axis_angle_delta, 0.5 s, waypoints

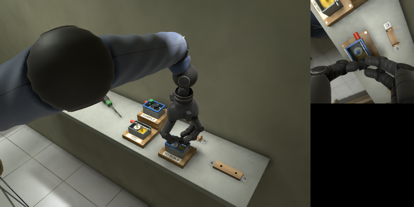R 585 -675 85, -5 0 -100, 84 -55 -4, 12, tips 0 -19 159, 15 15 160, -15 16 160. Base. Camera 0 -1021 758, 63 49 -60, 59 -81 -4

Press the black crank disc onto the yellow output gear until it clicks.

position: -0.1 0.0 -1.1; rotation: 0.60 -0.74 -0.31 0.2; gripper: 0.0; thumb: 0.0 0.4 -0.1; index: 0.0 -0.4 -0.2; middle: 0.0 -0.3 -0.1
base: 0.0 0.0 0.0
